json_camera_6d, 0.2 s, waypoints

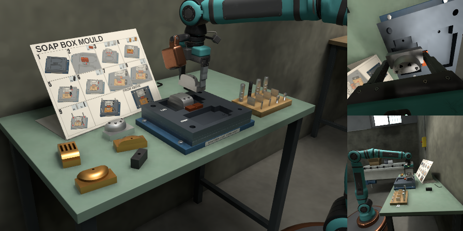R 63 -123 1153, -3 90 43, 64 35 -69, 92. Camera 1332, 3 -91 -42
{"arm": {"position": [0.063, -0.123, 1.153], "rotation": [0.768, -0.250, 0.590, 0.639, 0.349, -0.685], "gripper": 0.092}}

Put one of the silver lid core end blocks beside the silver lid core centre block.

{"arm": {"position": [0.062, -0.113, 1.156], "rotation": [0.763, -0.251, 0.596, 0.646, 0.346, -0.681], "gripper": 0.081}}
